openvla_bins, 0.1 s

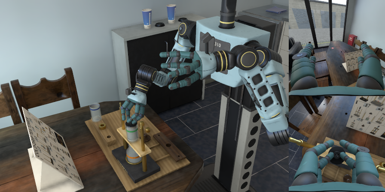R -67 104 1231, -37 93 -2, -76 -29 58, 12, tips 18 -14 131, 19 14 131, -19 15 132, -19 -15 131. L 69 -76 797, -99 16 -3, -11 -53 84, 112, tips 19 66 131, 19 -66 131, -19 -66 131, -19 66 131. Base. Camera 992, -6 -86 -51

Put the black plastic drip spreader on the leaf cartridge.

128 128 128 128 128 128 29 128 128 128 128 128 128 128 128 128 128 128 128 128 128 128 128 128 128 255 128 128 128 128 128 128 128 128 128 128 128 128 128 128 128
